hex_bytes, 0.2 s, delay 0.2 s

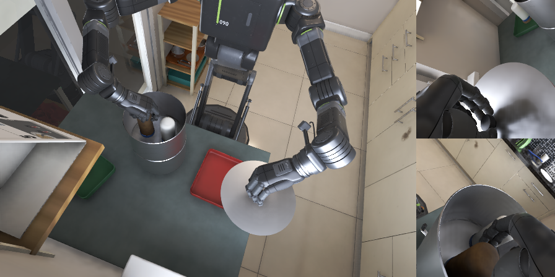R -155 762 497, 0 100 0, 100 0 -2, 46, tips 15 15 124, 24 76 125, 7 76 125, -10 43 56, -22 42 51. L 203 666 208, -7 95 -29, 100 9 4, 17, tips 13 -31 124, 21 -62 125, 4 -63 125, -12 -59 122, -28 -61 109. Base. Camera 1028, 8 87 48, 100 -9 0

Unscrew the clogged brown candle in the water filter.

8028067FD7F781198C73C8017D480180181280280081B8008008008008008008007FF804801800800800FC7800800800800800800800800800800800800800800800800800800
